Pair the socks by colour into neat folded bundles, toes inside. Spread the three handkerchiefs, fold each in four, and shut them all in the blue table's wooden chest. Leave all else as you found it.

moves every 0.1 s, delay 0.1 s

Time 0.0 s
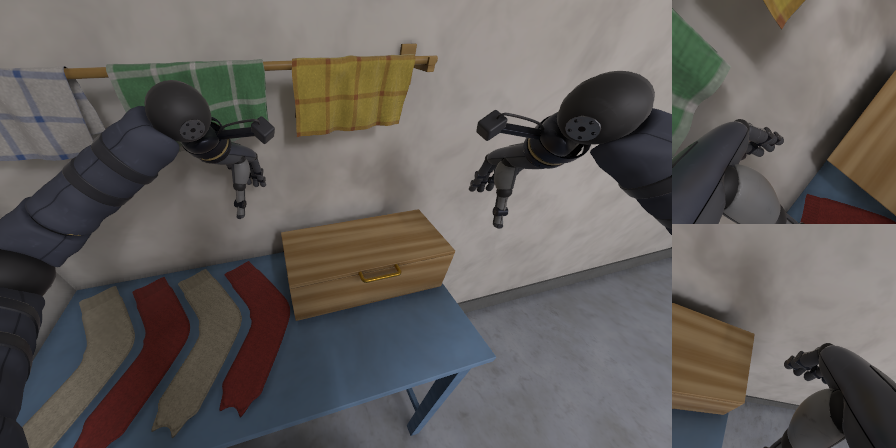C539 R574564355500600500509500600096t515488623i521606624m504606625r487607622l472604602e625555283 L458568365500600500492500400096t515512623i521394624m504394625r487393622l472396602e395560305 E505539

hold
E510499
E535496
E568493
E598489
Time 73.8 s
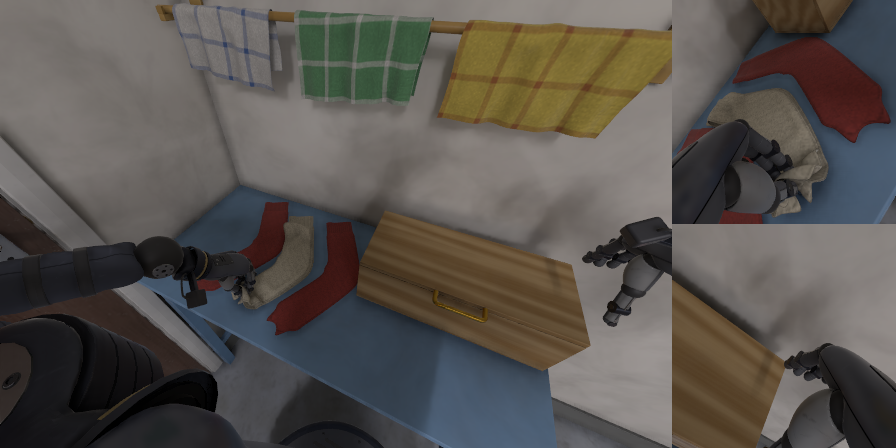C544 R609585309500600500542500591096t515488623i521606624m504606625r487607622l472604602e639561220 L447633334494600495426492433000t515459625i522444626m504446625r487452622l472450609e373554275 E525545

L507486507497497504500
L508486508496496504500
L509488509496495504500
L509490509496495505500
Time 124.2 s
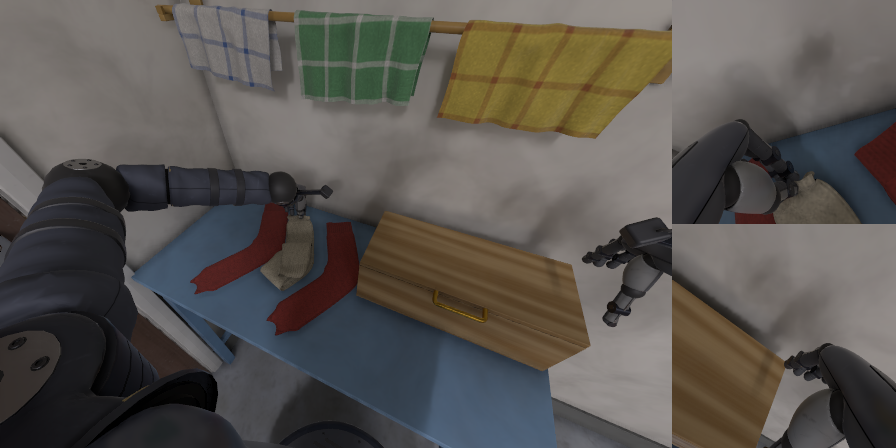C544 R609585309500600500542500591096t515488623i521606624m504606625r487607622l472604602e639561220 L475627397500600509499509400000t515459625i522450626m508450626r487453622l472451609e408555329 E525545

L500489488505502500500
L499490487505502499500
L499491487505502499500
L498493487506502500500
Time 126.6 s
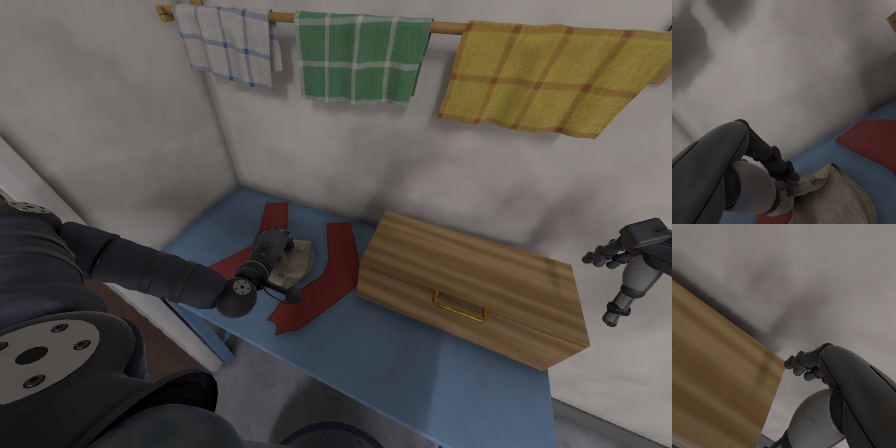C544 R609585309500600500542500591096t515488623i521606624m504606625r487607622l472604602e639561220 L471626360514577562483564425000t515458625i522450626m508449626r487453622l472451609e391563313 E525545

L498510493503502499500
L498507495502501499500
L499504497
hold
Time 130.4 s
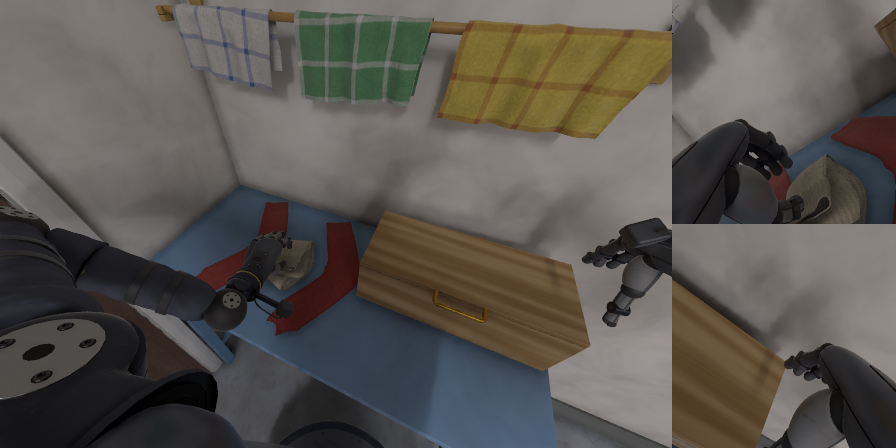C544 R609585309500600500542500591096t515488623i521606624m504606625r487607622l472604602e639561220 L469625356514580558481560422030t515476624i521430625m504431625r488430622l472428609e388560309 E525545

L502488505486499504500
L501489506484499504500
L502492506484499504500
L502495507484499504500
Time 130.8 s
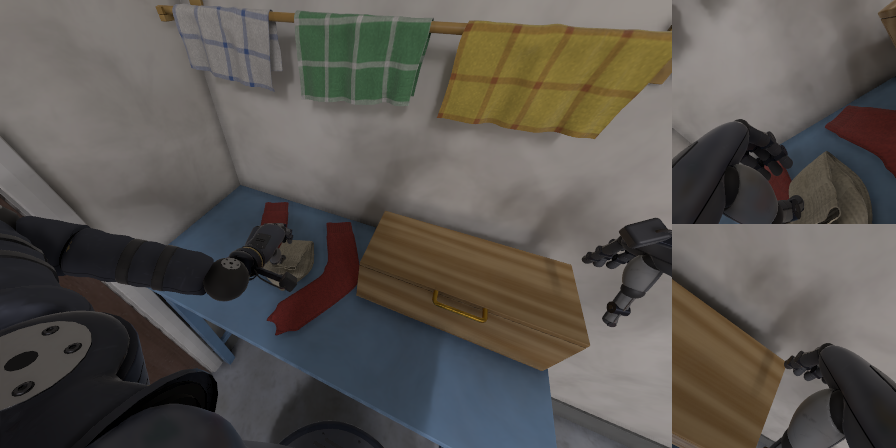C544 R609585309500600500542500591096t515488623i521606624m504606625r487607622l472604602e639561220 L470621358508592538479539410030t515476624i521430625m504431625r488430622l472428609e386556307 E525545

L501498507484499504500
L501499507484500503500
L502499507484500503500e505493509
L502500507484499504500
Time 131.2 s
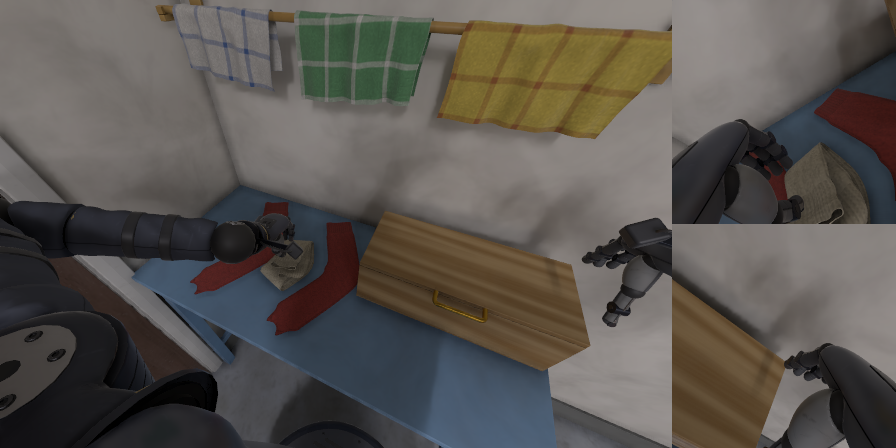C544 R609585309500600500542500591096t515488623i521606624m504606625r487607622l472604602e639561220 L470621360503599515478515404030t515476624i521430625m504431625r488430622l472428609e388553310 E525545

L502501508484499504500
L502502508484499504500
L502501509484499503500
L502502509484499503500
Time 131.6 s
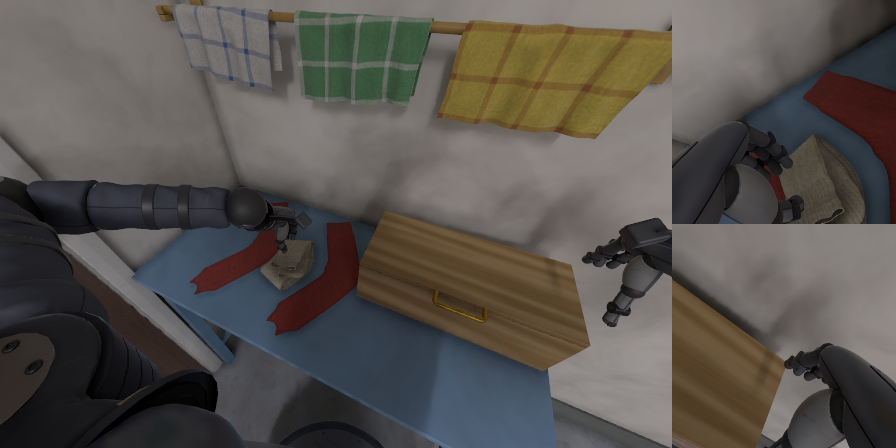C544 R609585309500600500542500591096t515488623i521606624m504606625r487607622l472604602e639561220 L471621363498600490479490403030t515476624i521430625m504431625r488430622l472428609e393552316 E525545

L502503509484498503500
L502503509484498504500
L502504509485498504500
L502504507487499502500
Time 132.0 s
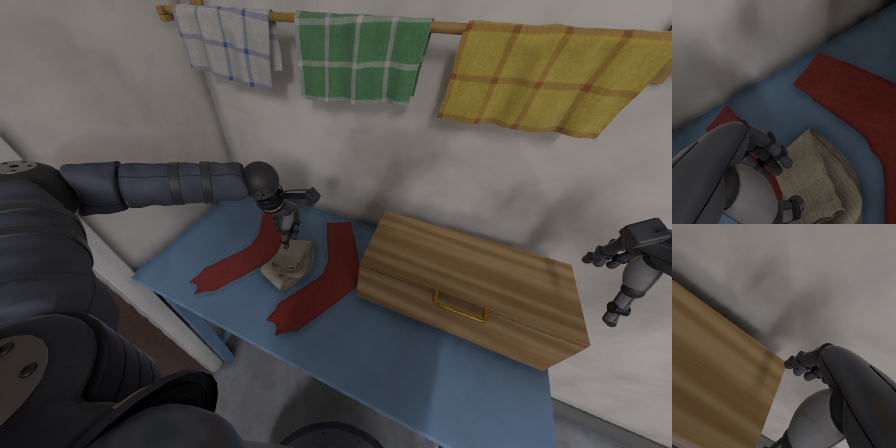C544 R609585309500600500542500591096t515488623i521606624m504606625r487607622l472604602e639561220 L472623366493594466483466408030t515476624i521430625m504431625r488430622l472428609e400551323 E525545

L501503505491499501500
L500501502496499501500
hold
L500500500
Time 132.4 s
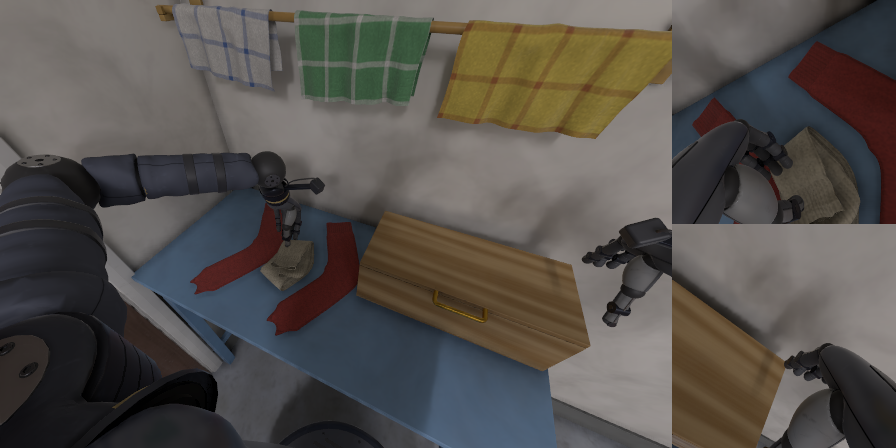C544 R609585309500600500542500591096t515488623i521606624m504606625r487607622l472604602e639561220 L472623367493591458484458411030t515476624i521430625m504431625r488430622l472428609e403551326 E525545

Le502496502
hold
L500500500500500500500
L500500500500501500500t500505500i500495500m500495500r500495500l500495500
L500499498501504500500t500513500i500487500m500487500r500489500l500488500
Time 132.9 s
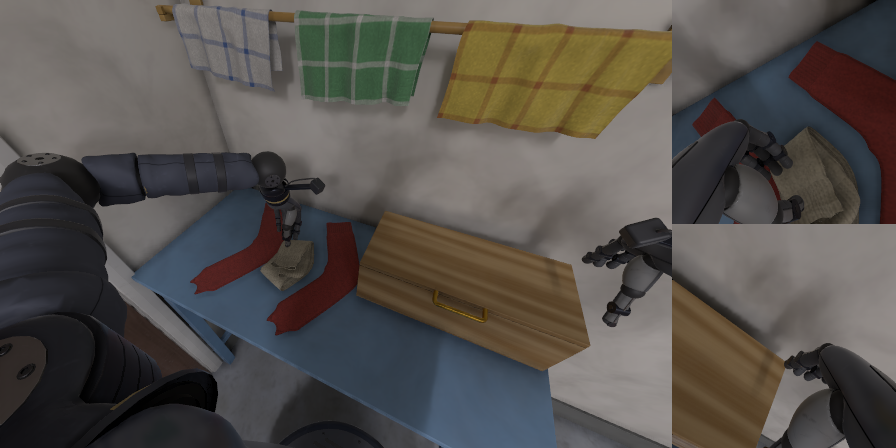C544 R609585309500600500542500591096t515488623i521606624m504606625r487607622l472604602e639561220 L472623367492591458484458411030t515476624i521430625m504430625r488430622l472428609e403551326 E525545

L500499497503508499500t500517500i500483500m500483500r500487500l500483500
L500498495504512498500r500487500
L500498493505516498500
L500498493506517497500
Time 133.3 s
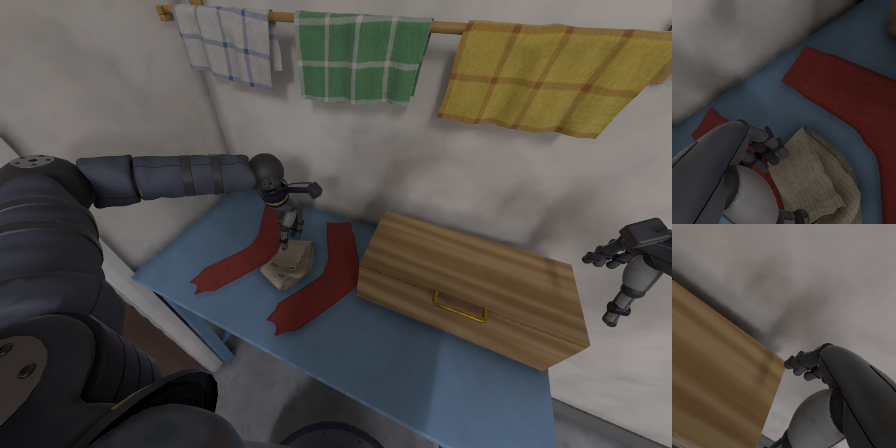C544 R609585309500600500542500591096t515488623i521606624m504606625r487607622l472604602e639561220 L472623366488593464470462412064t515492624i521413625m504414625r488415622l472411609e400551323 E525545

L501498494505517497500
L500499494505517497500r500499499
L500499494505517497500
L500499495504517497500
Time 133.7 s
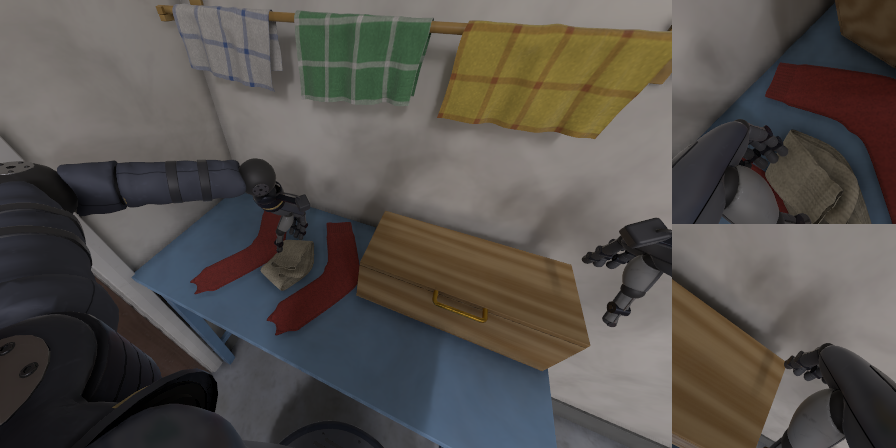C544 R609585309500600500542500591096t515488623i521606624m504606625r487607622l472604602e639561220 L472623364484596476446471421066t515494624i521413625m504413625r488412622l472410609e396551319 E525545

L500499495504516497500
L499500495504516497500
L499500495503516497500
L500500495502516497500
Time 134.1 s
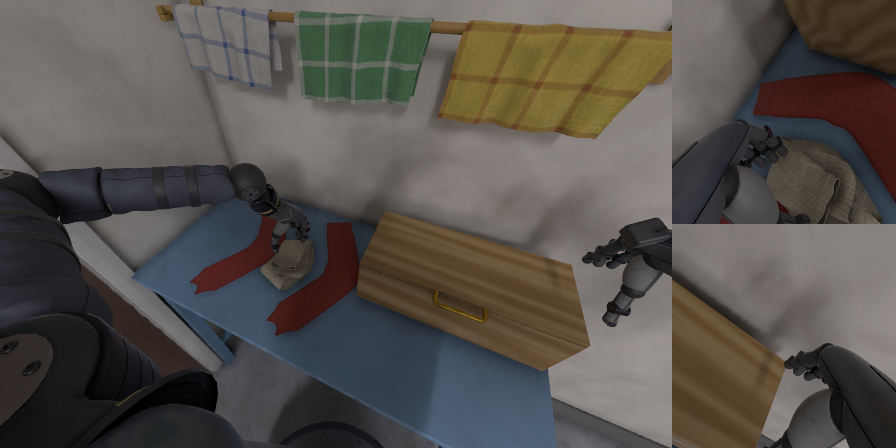C544 R609585309500600500542500591096t515488623i521606624m504606625r487607622l472604602e639561220 L472622362484598486427478436066t515494624i521413625m504413625r488412621l472410609e393552316 E525545

L500500495502515497500
L499500496501515496500
L499500496501516496500
L499500497501517496500
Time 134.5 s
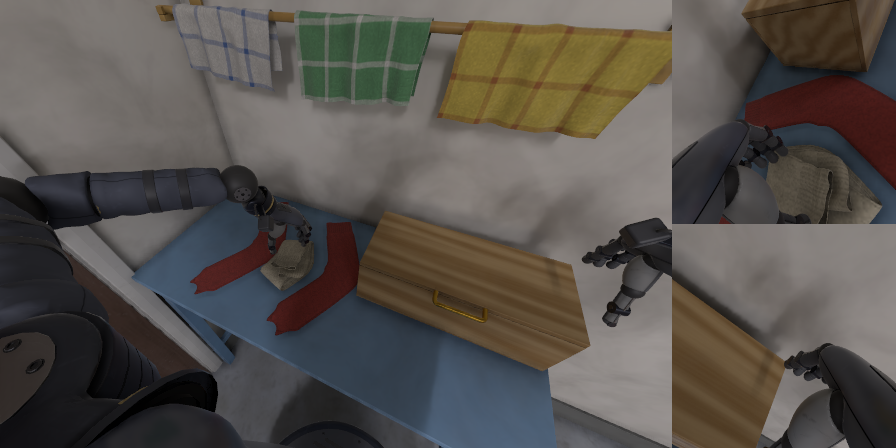C544 R609585309500600500542500591096t515488623i521606624m504606625r487607622l472604602e639561220 L472622360486599492412484455066t515494624i521413625m504413625r488412621l472410609e391552314 E525545

L499501497501518496500e498497499
L499502497501518496500
L499502497501518496500
L498503496500518496500
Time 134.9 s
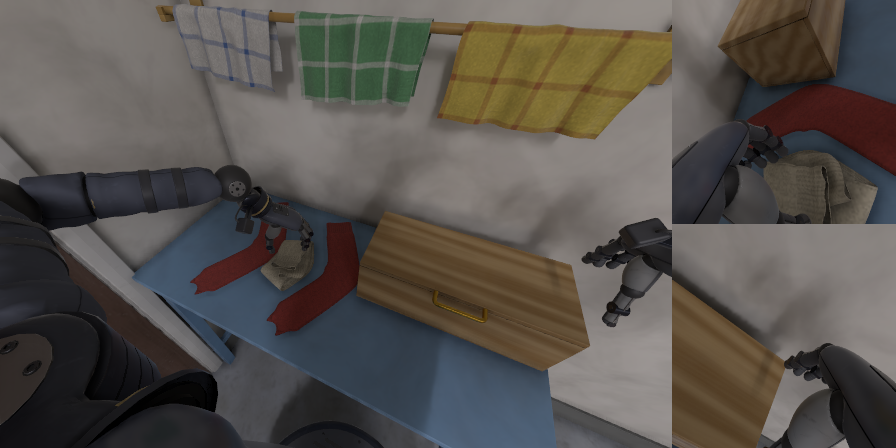C544 R609586309500600500542500591096t515488623i521606624m504606625r487607622l472604602e639561220 L472623359491600497402491480066t515494624i521413625m504413625r488412621l472410609e390552313 E525545

L499503497500518495500
L499504497501518496500
L499505498501518497500
L499505498500518497500
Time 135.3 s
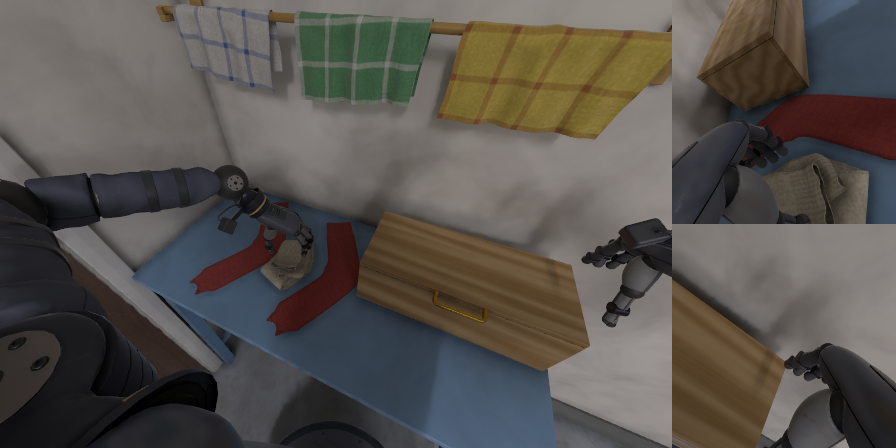C544 R609586309500600500542500591096t515488623i521606624m504606625r487607622l472604602e639561220 L471625358497600500400497507066t515494624i521413625m504413625r488412621l472410609e392553315 E525545

L500506499500517497500
L500508499500515499500
L500510500500514500500
L500511500500511500500
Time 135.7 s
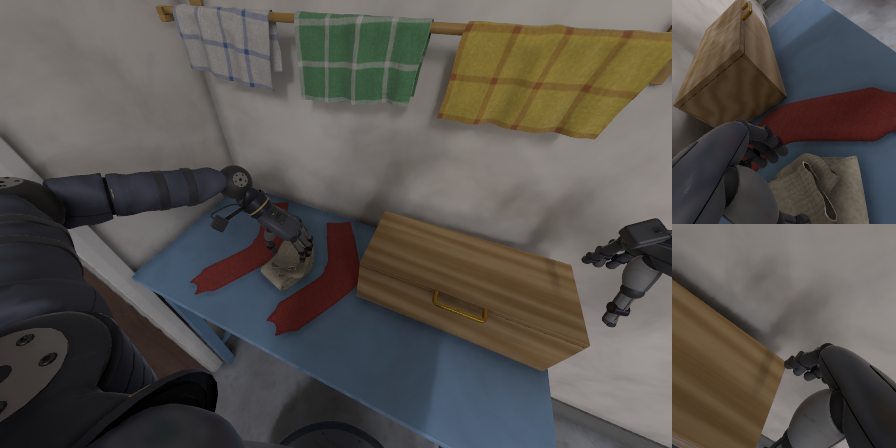C544 R609586309500600500542500591096t515488623i521606624m504606625r487607622l472604602e639561220 L471628357500600500405500532066t515494624i521413625m504413625r488412621l472410609e395555318 E525545

L500511500500507500500
L500507500500503500500
hold
hold
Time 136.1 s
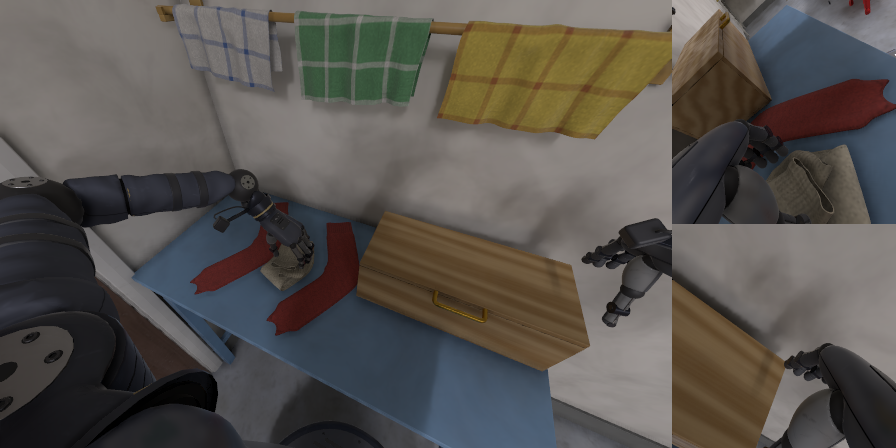C544 R609586309500600500542500591096t515488623i521606624m504606625r487607622l472604602e639561220 L471632357500600500409500541066t515494624i521413625m504413625r488412621l472410609e397557320 E525545

hold
L500502500
L500505500
L500508500
L500509500e503500503
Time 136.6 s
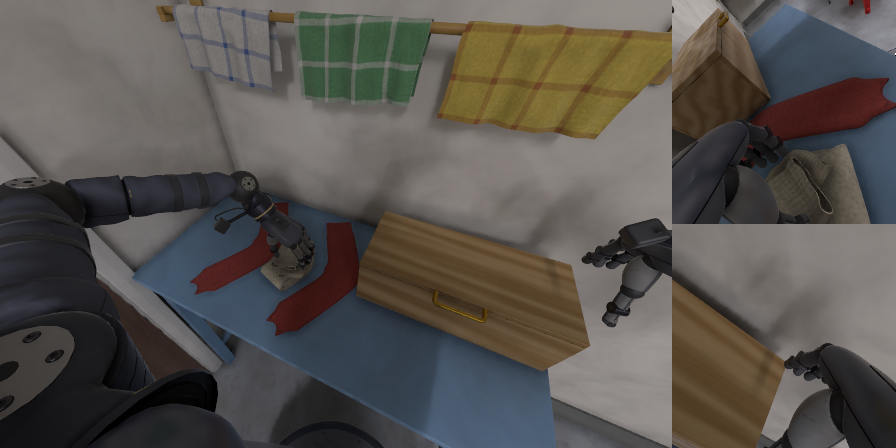C544 R609586309500600500542500591096t515488623i521606624m504606625r487607622l472604602e639561220 L472633357500600500409500540066t515494624i521413625m504413625r488412621l472410609e397557320 E525545

L499509500
L500509500
L500508499
L500505500
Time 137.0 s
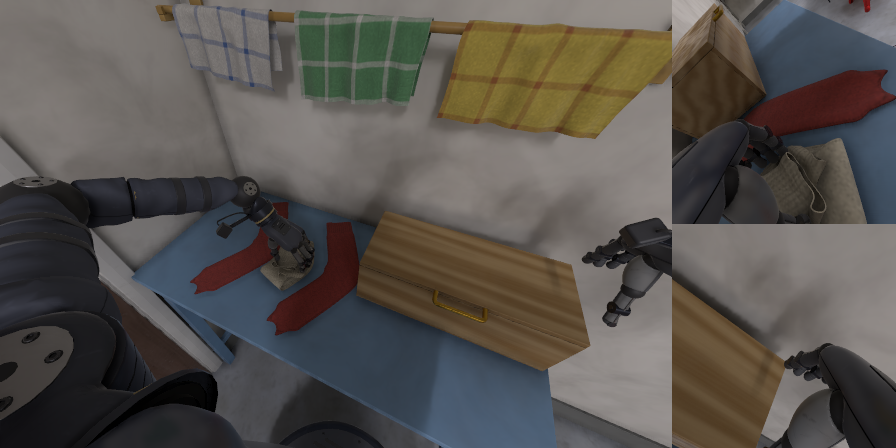C544 R609585309500600500542500591096t515488623i521606624m504606625r487607622l472604602e639561220 L471637357500600500409500540066t515494624i521413625m504413625r488412621l472410609e398558321 E525545

L500503500
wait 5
L500502500
hold
L500501500
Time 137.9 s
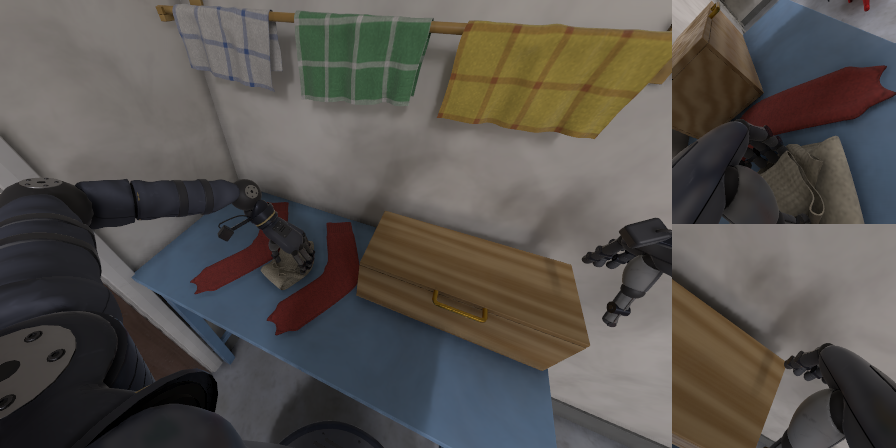C544 R609585309500600500542500591096t515488623i521606624m504606625r487607622l472604602e639561220 L471638357500600500409500540066t515494624i521413625m504413625r488412621l472410609e398558322 E525545

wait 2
Lt500495500i500505500m500504500r500505500l500504500
Lt500487500i500513500m500512500r500512500l500512500
Lm500512500r500512500l500512500
Lt500488500i500512500m500512500r500512500l500511500
Lt500490500i500512500m500512500r500512500l500512500
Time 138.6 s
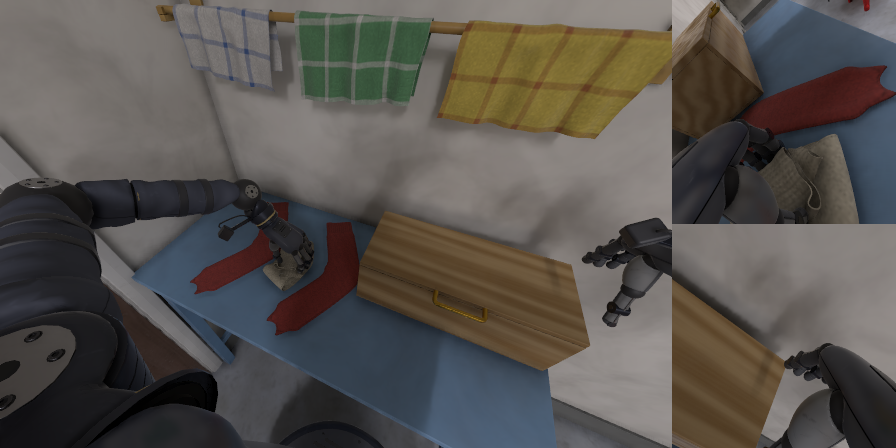C544 R609585309500600500542500591096t515488623i521606624m504606625r487607622l472604602e639561220 L471638357500600500409500540048t515486624i521423625m504422625r488422621l472421609e399558322 E525545

Lt500490500i500512500m500512500r500511500l500512500
Lt500490500i500511500m500511500r500510500l500507500
Lt500489500i500506500m500505500r500505500l500505500
Lt501494499i500504499m500502499r500507500l500506500
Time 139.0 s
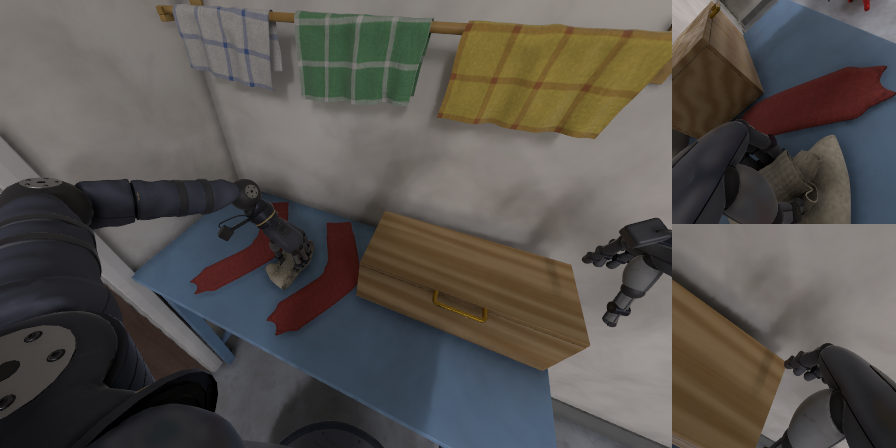C544 R609585309500600500542500591096t515488623i521606624m504606625r487607622l472604602e639561220 L471638357500600500409500540024t515477625i521437626m504437626r488437621l472435609e398558322 E525545

Lt502479494i499512497m500507498r500508500l500508500
Lt504467487i499519493m500511496
L500501500t504466486i499518493m500511496
Lt503471488m500508497r500503500l501502500
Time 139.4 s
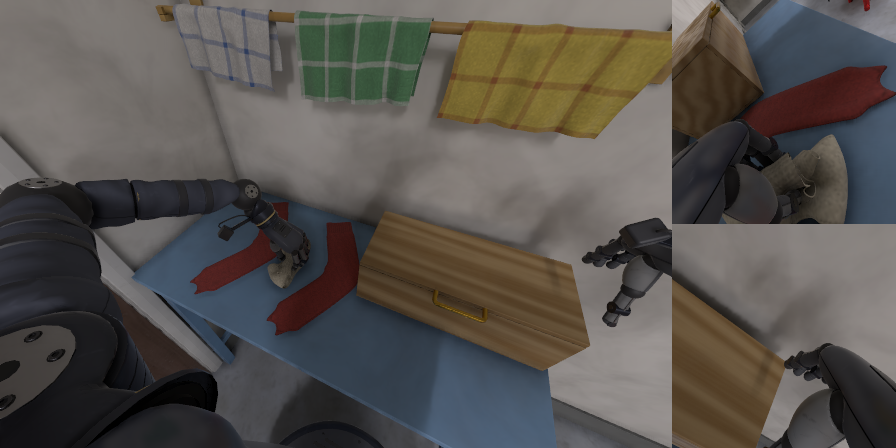C544 R609585309500600500542500591096t515488623i521606624m504606625r487607622l472604602e639561220 L471638357500600500409500540011t516468623i521442625m504442624r488443622l472443609e398558322 E525545

Lt502479492i500513495m500506498r500503500l500502500
Lt501484495i500511497m500505499r500504499l500503500
Lt501487497i500509498r500504499
Lt500490498i500508498m501504499r500504499l500502500
L499502500t500492498i500507498r500504499l500502500
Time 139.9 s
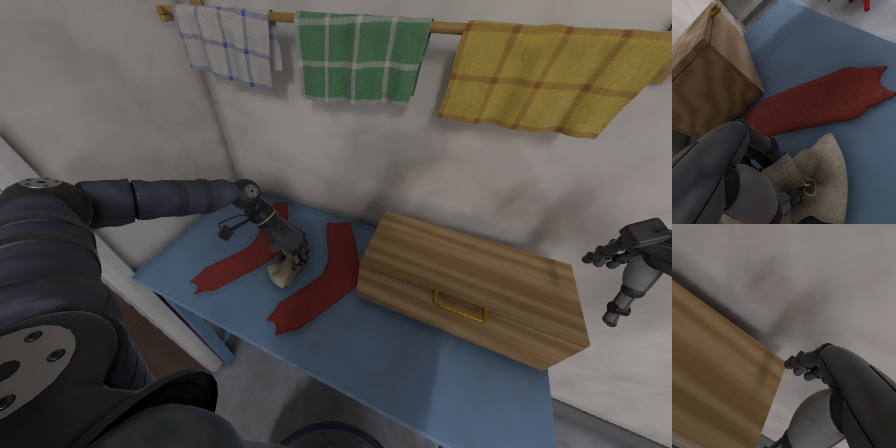C544 R609585309500600500542500591096t515488623i521606624m504606625r487607622l472604602e639561220 L472638357500600500409500541013t516470624i521442626m504443625r487446622l472446609e398558322 E525545

L499502500t500493499i500506499r500504499
Lt499498500i499503500m500502500
hold
Ll500501500
Lt499495499i500504498r501503500
Li500504499m500502499
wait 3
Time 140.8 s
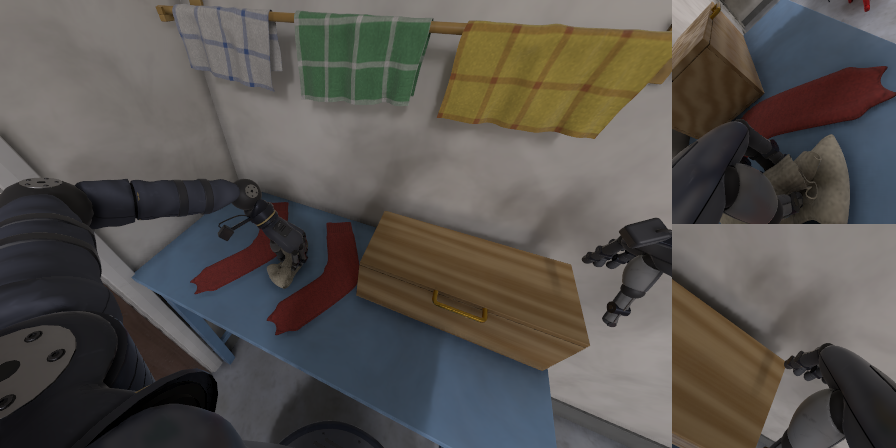C544 R609585309500600500542500591096t515488623i521606624m504606625r487607622l472604602e639561220 L472638357500600500409500540014t516472625i521442626m504443626r487449623l472449609e398558322 E525545

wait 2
L501498500
L501495500
L500493500
L500491500500501500500m500502500
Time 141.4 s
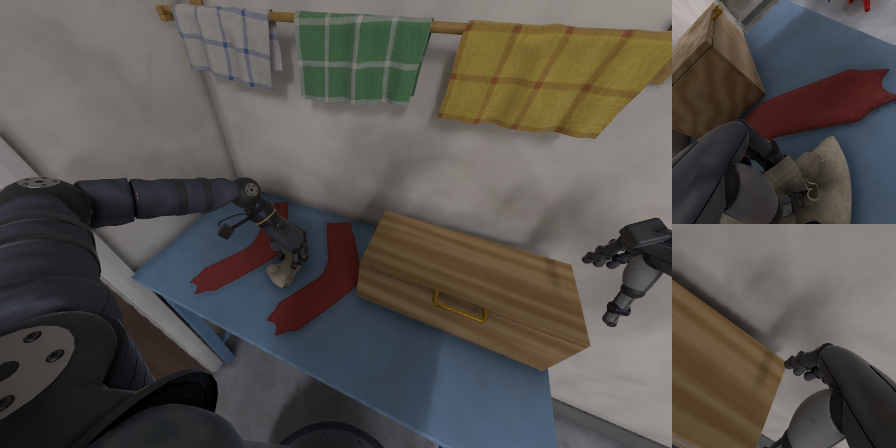C544 R609585309500600500542500591096t515488623i521606624m504606625r487607622l472604602e639561220 L472636357500600500409500540015t516473625i521443626m504443626r487449623l472449609e398557321 E525545

L500490500
L500491500
L500491500i500504499m500502499r500502499l501501500
L500491500
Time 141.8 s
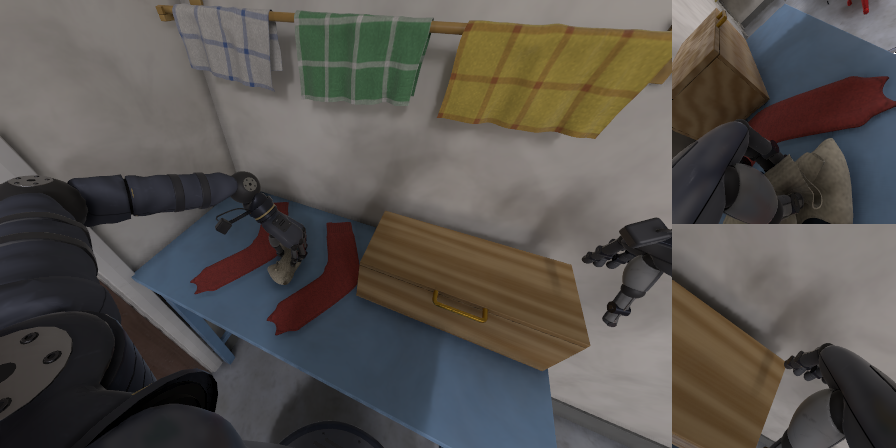C544 R609585309500600500542500591096t515488623i521606624m504606625r487607622l472604602e639561220 L472632357500600500409500541015t516473625i521443626m504444626r487449623l472449609e397556321 E525545

L500491500
L500491500
L500492500
L499495499
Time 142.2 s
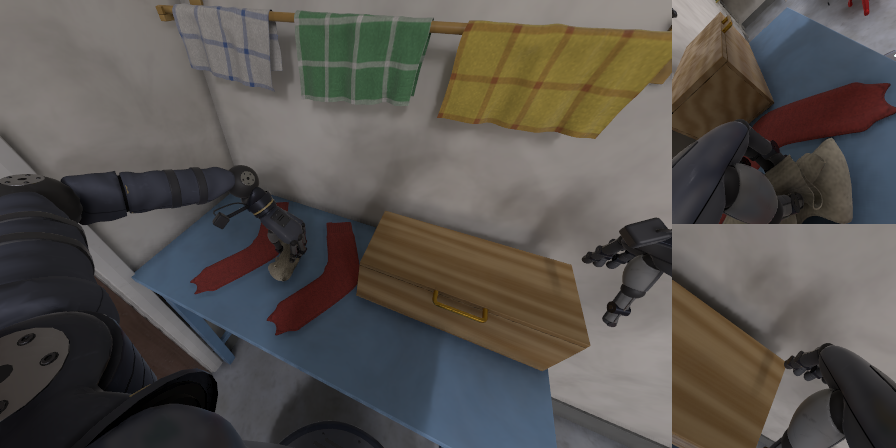C544 R609585309500600500542500591096t515488623i521606624m504606625r487607622l472604602e639561220 L472628357500600500409500541014t516473625i521443626m504444626r487450622l473450609e397555320 E525545

L499497499
L500499500
hold
hold
hold
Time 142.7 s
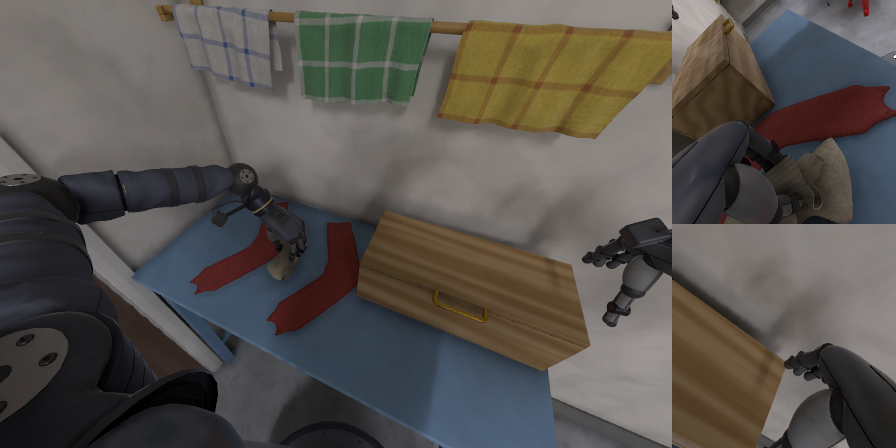C544 R609585309500600500542500591096t515488623i521606624m504606625r487607622l472604602e639561220 L472628357500600500409500541014t516473625i521443626m504444626r487450622l473450609e396555320 E525545

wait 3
L502494496500499500500t500490498i500506498m500503499
L504489491t500485496i500508497m500504498
L506488486501498500500t501480495i499511496m501506498
L509491482500497500500t501480494
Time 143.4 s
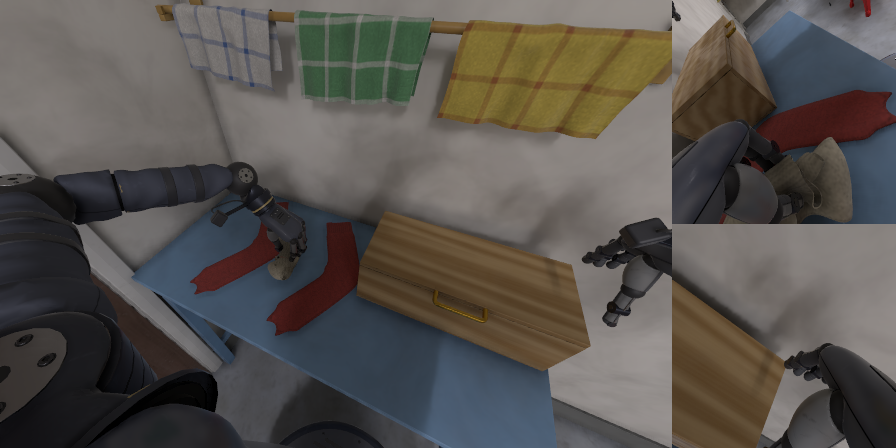C544 R609585309500600500542500591096t515488623i521606624m504606625r487607622l472604602e639561220 L473625354500600500408500540013t516472625i522444626m504445626r487450622l473450609e395554318 E525545

L510495479500497500500
L511499477500497500500r500503499
L512501475500496500500
L512501474500496500500
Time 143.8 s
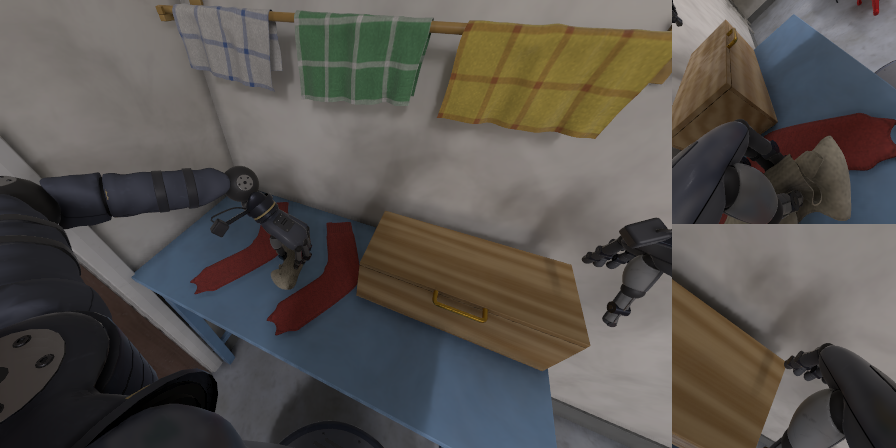C544 R609585309500600500542500591096t515488623i521606624m504606625r487607622l472604602e639561220 L478623345500600500407500535011t516471625i521444626m504445626r487449622l473450609e392554316 E525545

L512500473499496500500l500501500
L513501473499495499500
L515501473500495499500
L515501474500496500500e503499503
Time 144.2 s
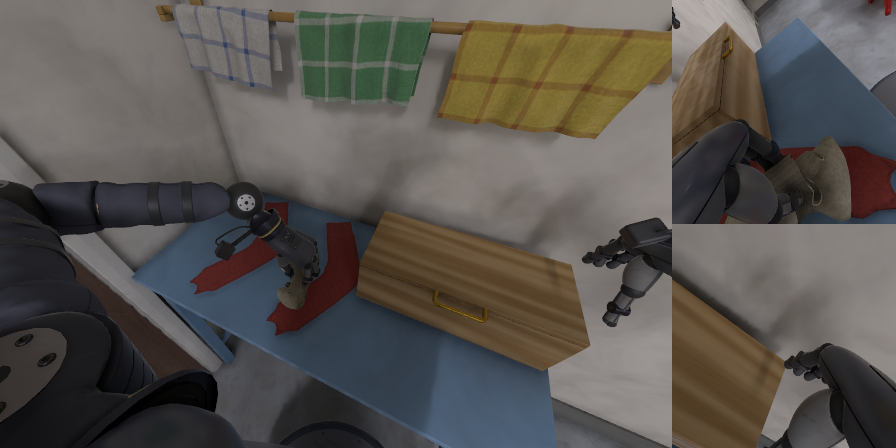C544 R609585309500600500542500591096t515488623i521606624m504606625r487607622l472604602e639561220 L484623333500600500404500529011t515471625i521444626m504445626r486450622l473450609e391554314 E525545

L516501476500496500500e505497506
L517501478500495500500e507501507
L518502480500495500500e509504509
L519502481500495500500e512503512
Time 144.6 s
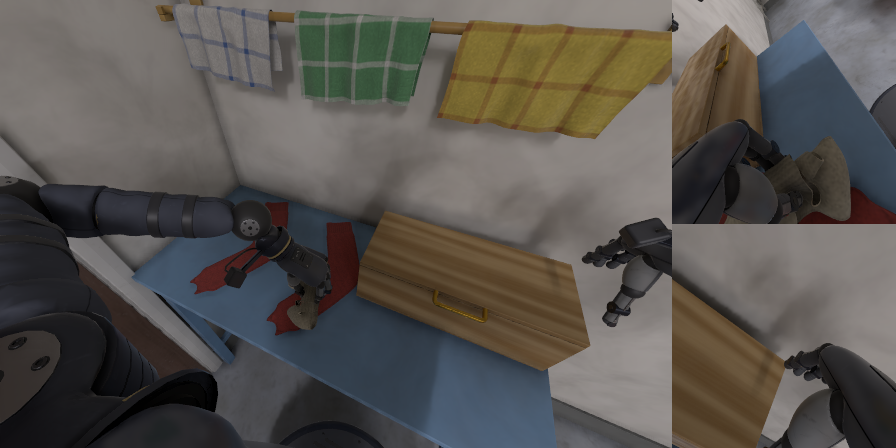C544 R609585309500600500542500591096t515488623i521606624m504606625r487607622l472604602e639561220 L490624324500600500403500523012t515471625i521444626m504445626r486450623l473450609e393554316 E525545

L520502482500494500500
L520503482500494500500
L521503482500494499500
L522504483500494499500
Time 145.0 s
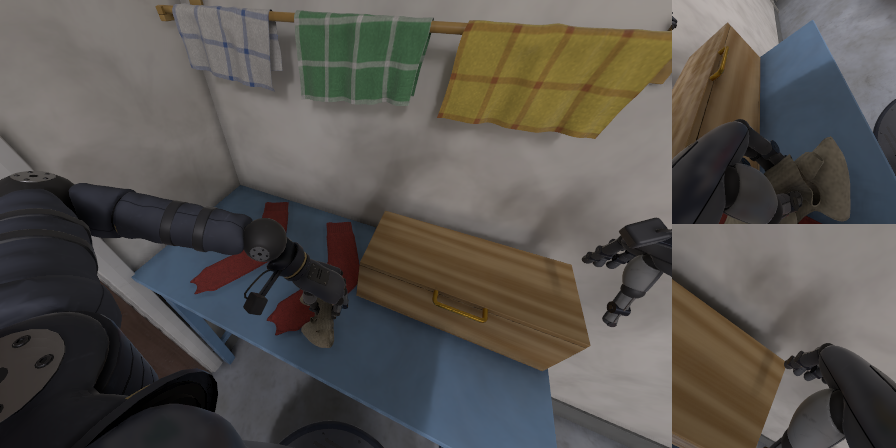C544 R609585309500600500542500591096t515488623i521606624m504606625r487607622l472604602e639561220 L500625315500600500401499514012t515471625i521444626m504445626r486450623l473450609e401557324 E525545

L522504483500494500500
L523505483500494500500
L523505484500494500500
L523505484499494500500
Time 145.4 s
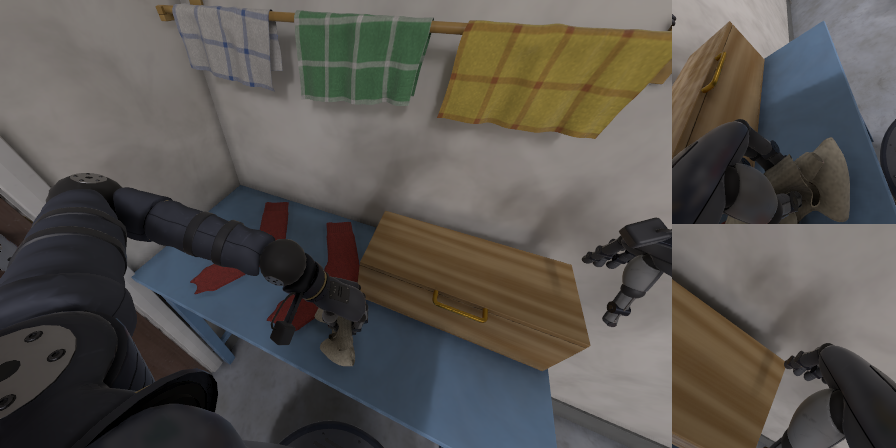C544 R609585309500600500542500591096t515488623i521606624m504606625r487607622l472604602e639561220 L510627307500600500400500505012t515471625i521444626m504445626r486450623l473450609e412564331 E525545

L524504485500493500500
L524504486500493500500
L524504487500494499500e533517508
L525504488500494500500
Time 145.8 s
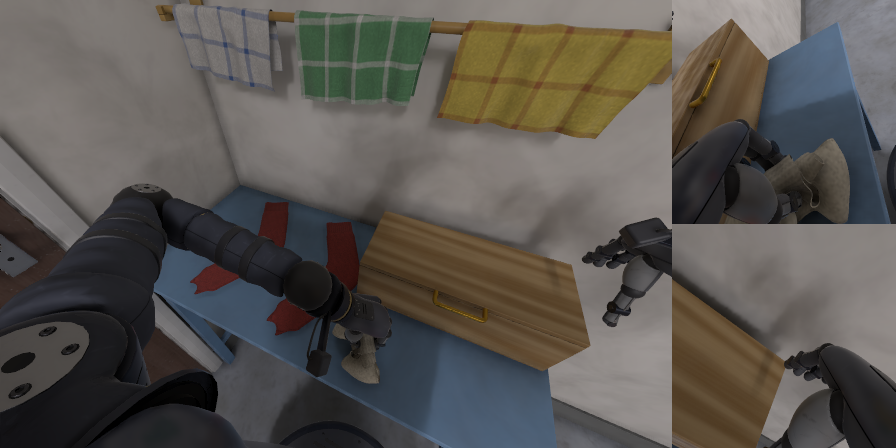C544 R609585309500600500542500591096t515488623i521606624m504606625r487607622l472604602e639561220 L521629301500600500400500496012t514471625i521444626m504445626r486450623l473450609e427572336 E525545

L526503488500493500500
L527502488500493500500
L527502488500494500500
L527502488501494500500
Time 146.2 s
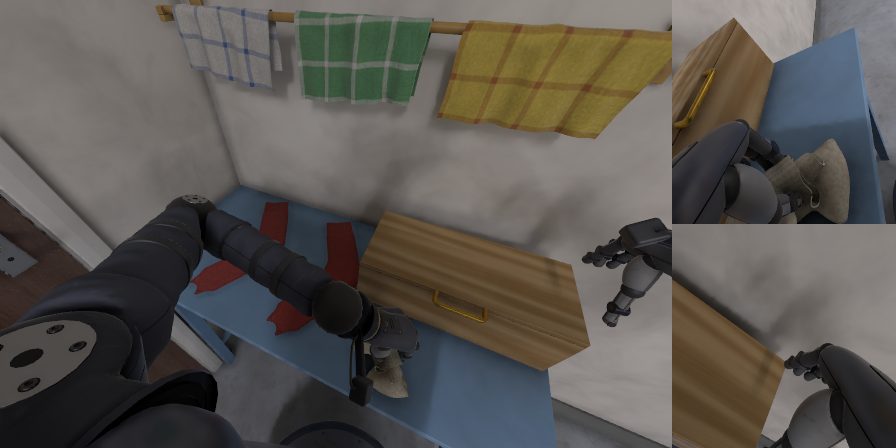C544 R609585309500600500542500591096t515488623i521606624m504606625r487607622l472604602e639561220 L531631296500600500401500487011t514471625i521444626m504445626r486450623l473450609e439579337 E525545

L527502488501493500500
L526502489500493500500e537511496
L525503490500493499500
L524503491500493499500
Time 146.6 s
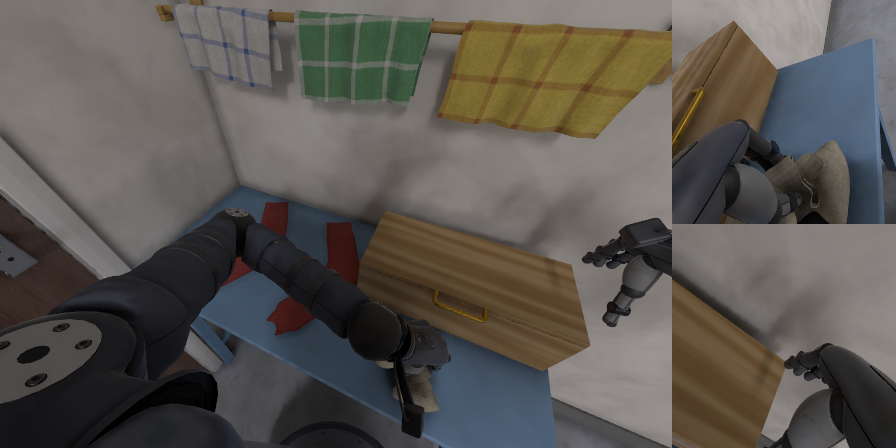C544 R609585309500600500542500591096t515488623i521606624m504606625r487607622l472604602e639561220 L545632291500600500403500476011t514471625i521444626m505445626r486450623l473450609e459586335 E525545

L521507492500494500500
L518510495500494500500
L514512498500495500500
L510512500500496500500
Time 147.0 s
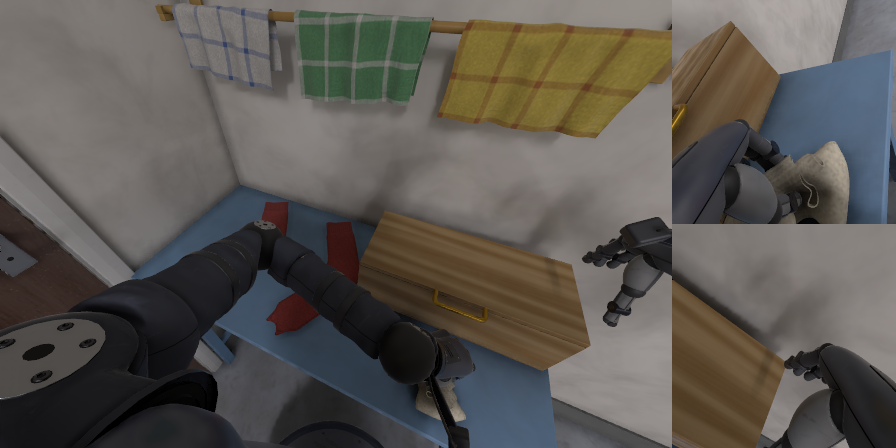C544 R609585309500600500542500591096t515488623i521606624m504606625r487607622l472604602e639561220 L554635288500600500406500467011t514471625i521444626m505445626r486450623l473450609e468591331 E525545

L504508500
hold
Lt503480495
hold
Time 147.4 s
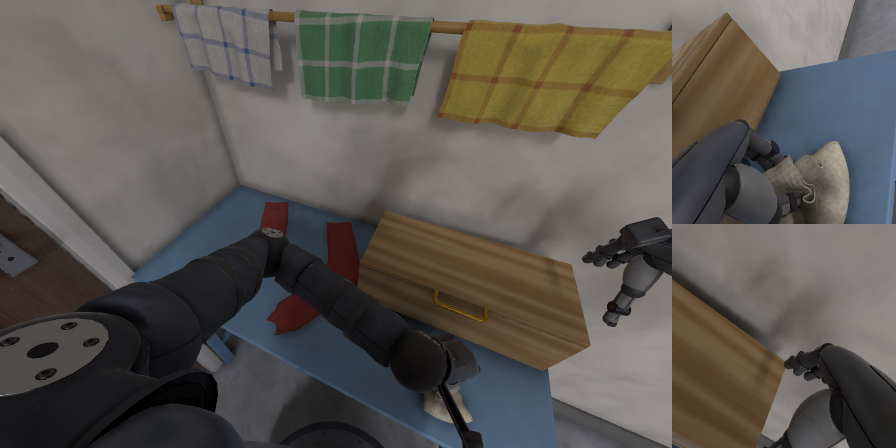C544 R609585309500600500542500591096t515488623i521606624m504606625r487607622l472604602e639561220 L556638288500600500407500464011t514471625i521444626m505445626r486450623l473450609e470592330 E525545

E498501
Li499511496m500506497r501503499 E482507
E453518
E425530
E413535
